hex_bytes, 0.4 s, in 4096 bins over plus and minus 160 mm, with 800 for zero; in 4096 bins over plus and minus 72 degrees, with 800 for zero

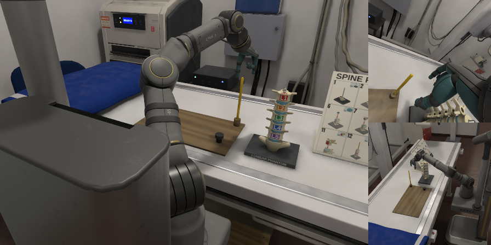R 228 262 878, -1 99 12, 90 -5 44, 38, tips 13 4 104, 13 74 105, 6 36 62. Base. Camera 515, 0 47 88, 100 -1 0

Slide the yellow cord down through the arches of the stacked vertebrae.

9928BF8A784A77773884F800800800800800800800800800800800800
